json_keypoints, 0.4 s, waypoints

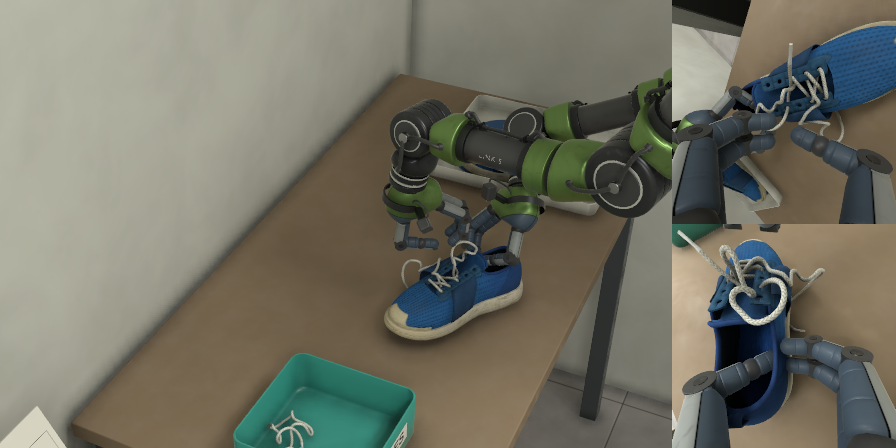R 485 15 54, 37 55 -75, 82 -57 -1, 1, tips 0 -11 128, 12 5 130, -12 8 131. L 521 75 121, -39 -30 -87, 75 45 -49, 13, tips 0 15 127, 12 -16 130, -12 -15 129. Base. Camera 23 1438 1213, 37 -72 -59, -89 -45 -1
{"right": {"points": [441.3, -50.4, 144.7, 476.6, 21.3, 54.6, 493.7, 9.6, 54.4], "thumb": [0.0, -11.3, 127.9], "index": [11.5, 5.4, 129.7], "middle": [-11.5, 7.8, 131.1]}, "left": {"points": [567.1, 111.1, 225.8, 533.2, 82.5, 113.1, 508.1, 67.5, 129.4], "thumb": [0.0, 15.1, 127.3], "index": [11.5, -15.6, 129.6], "middle": [-11.5, -15.3, 129.4]}, "base": [0.0, 0.0, 0.000]}

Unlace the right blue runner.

{"right": {"points": [437.5, -52.6, 137.0, 474.5, 19.4, 47.8, 491.1, 8.2, 47.9], "thumb": [0.0, 4.1, 117.6], "index": [11.5, -4.7, 123.6], "middle": [-11.5, -6.3, 122.2]}, "left": {"points": [570.8, 94.2, 205.1, 530.2, 69.2, 93.6, 500.7, 61.9, 111.6], "thumb": [0.0, 16.9, 129.1], "index": [11.5, -15.8, 130.5], "middle": [-11.5, -15.5, 130.3]}, "base": [0.1, -0.1, 0.000]}
